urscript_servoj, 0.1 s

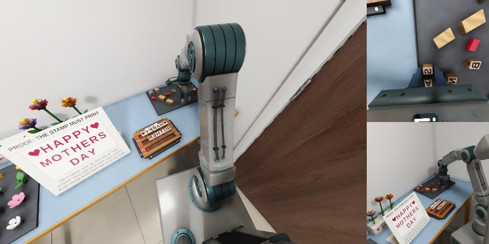R joints 1 21 -4 104 2 55 -111, 538 -35 29, 0 1 -100, 96 26 0, 32. Torso joints 327. Camera -4 129 531, 59 -18 -79, -28 -96 0
servoj([0.0240, 0.3615, -0.0646, 1.8121, 0.0345, 0.9686, -1.9419])
rq_move(181)
set_torso([0.327])

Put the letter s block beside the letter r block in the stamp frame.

servoj([0.0235, 0.3597, -0.0645, 1.8141, 0.0342, 0.9686, -1.9413])
rq_move(255)
